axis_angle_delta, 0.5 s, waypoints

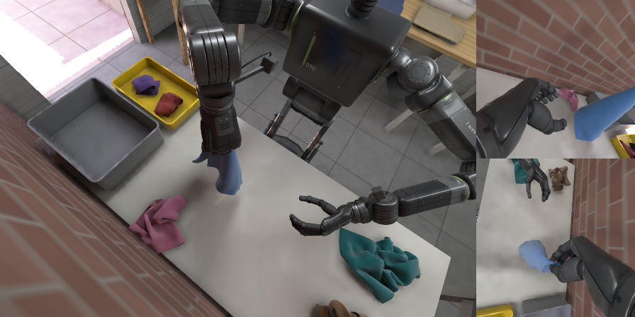R 504 -80 421, -19 -41 -89, 44 77 -45, 0, tips 17 44 123, 22 57 125, 5 52 124, -12 50 122, -27 52 110. L 467 183 241, 10 -93 -36, -99 -10 0, 50, tips 15 -14 125, 22 -79 126, 4 -79 126, -13 -80 122, -27 -82 109. Base. Camera 721 93 892, -38 -20 -90, -59 80 7

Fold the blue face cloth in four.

right position: -0.2 0.4 -0.2; rotation: -0.08 0.10 0.99 15.8; thumb: 0.3 2.7 -1.5; index: -0.3 -1.9 -0.8; middle: 0.0 -0.6 -0.3; ring: 0.0 0.0 0.0; little: 0.0 0.0 0.0
left position: 0.0 0.0 0.0; gripper: 5.0; thumb: 0.0 0.0 0.0; index: 0.0 0.0 0.0; middle: 0.0 0.1 0.0; ring: 0.0 0.0 0.0; little: 0.0 0.0 0.0
base: 0.0 0.0 0.0
